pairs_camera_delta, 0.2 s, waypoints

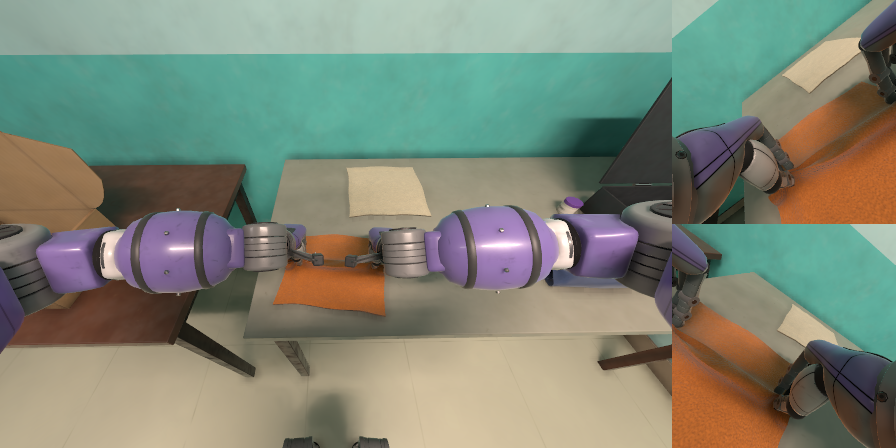R 95 91 562, 0 65 76, 5 -76 65, 1, tips 14 35 125, 21 51 126, 4 52 126, -13 47 122. L -91 84 567, 0 65 76, -5 76 -65, 2, tips 14 -35 125, 21 -53 126, 4 -51 125, -13 -47 122. Base. Head 0 49. Camera 520, 0 -66 -75

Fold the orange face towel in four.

R: position x=+0 y=-12 z=-12 grip=-1 thumb thumb_x=+4 thumb_y=+30 thumb_z=-14 index index_x=-2 index_y=-18 index_z=-8 middle middle_x=+1 middle_y=-9 middle_z=-5 ring ring_x=+0 ring_y=+0 ring_z=+0 | L: position x=+0 y=-12 z=-12 rotation rx=+0.0 ry=-0.1 rz=+0.0 grip=-2 thumb thumb_x=+4 thumb_y=-33 thumb_z=-15 index index_x=-1 index_y=+19 index_z=-9 middle middle_x=+1 middle_y=+8 middle_z=-5 ring ring_x=+0 ring_y=+0 ring_z=+0 | base forward=+0 left=+0 turn_left=+0.0
